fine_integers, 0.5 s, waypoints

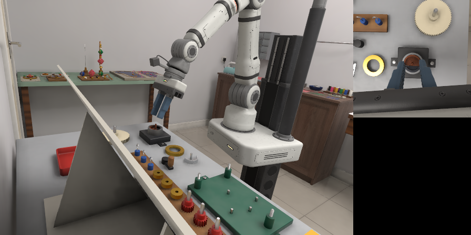R 517 148 92, 38 13 -92, 32 -95 0, 26. Camera 738 821 323, -38 -87 -32, -93 36 10
51698,14818,9157,-29728,-4832,-6243,2588

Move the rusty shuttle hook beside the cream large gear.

51993,15017,5858,-29747,-4862,-6264,1688
